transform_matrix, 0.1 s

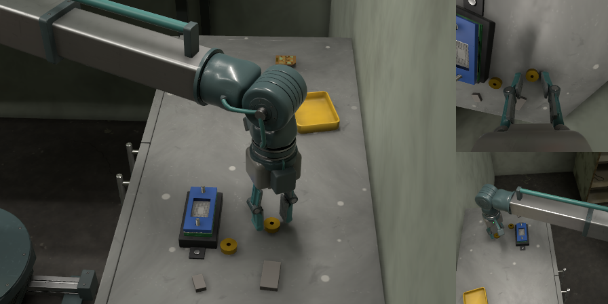R 805 -499 830, 0 0 -100, 96 27 0, 35. Base. Camera 697 -1208 1566, 4 76 -64, 100 -8 -3
matrix: -0.267 0.964 -0.003 0.805 0.964 0.267 0.001 -0.499 0.002 -0.003 -1.000 0.830; gripper: 0.035
base: 0.000 0.000 0.000

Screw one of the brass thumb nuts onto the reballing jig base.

matrix: -0.267 0.964 -0.003 0.805 0.964 0.267 0.001 -0.499 0.002 -0.003 -1.000 0.818
